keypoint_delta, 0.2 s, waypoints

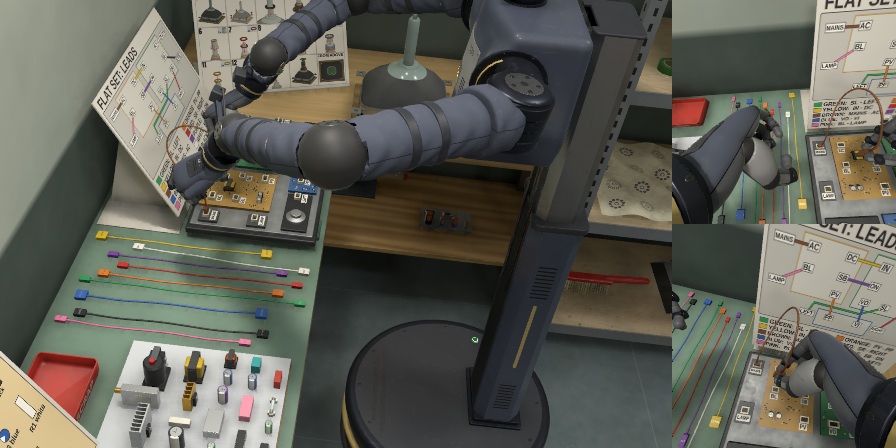R -168 967 1334, 8 91 -40, -94 20 28, 0, tips 14 36 125, 16 53 126, 6 45 63, -10 43 56, -22 41 51. L -190 942 1185, 14 85 50, 95 -26 17, 17, tips 17 -24 106, 17 -69 108, 6 -44 74, -10 -40 66, -21 -39 60. Base. Camera 1899, 5 65 76, 100 -7 0

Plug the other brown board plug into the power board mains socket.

R494535497480513523470506522t502513496i502488495m500500500r500500500l501500500 L490502505513496500505500502t500500500i500499500m500500500r500500500l500500500 B500500500
